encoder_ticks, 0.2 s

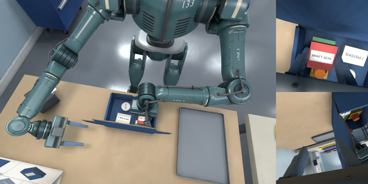R joints 58 33 -34 42 100 -100 92, 565 -256 163, -9 82 -57, -99 -4 10, 60. L joints 72 12 -88 95 61 -89 84, 438 -22 105, 20 1 -98, 1 -100 -1, 50. Torso joints 418. Base. Camera 599 -21 757, -41 -7 -91, -18 98 1
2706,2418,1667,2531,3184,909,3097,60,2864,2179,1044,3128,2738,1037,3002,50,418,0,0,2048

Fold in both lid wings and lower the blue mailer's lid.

2703,2419,1668,2537,3185,910,3100,60,2826,2162,1020,3085,2697,1077,2997,45,418,0,0,2048
